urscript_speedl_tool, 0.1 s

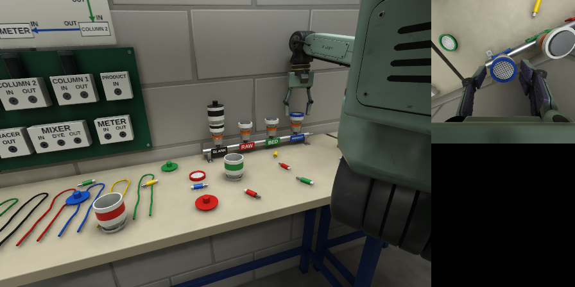R 310 179 775, 0 100 0, -98 0 19, 66. Base. Camera 316, -2 35 93, 100 7 0

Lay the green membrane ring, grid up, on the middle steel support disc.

speedl(in_tool([0.004, -0.014, -0.099, 0.00, 0.00, 0.00]), a=5)
rq_move(115)
set_base([0.000, 0.000, 0.00])
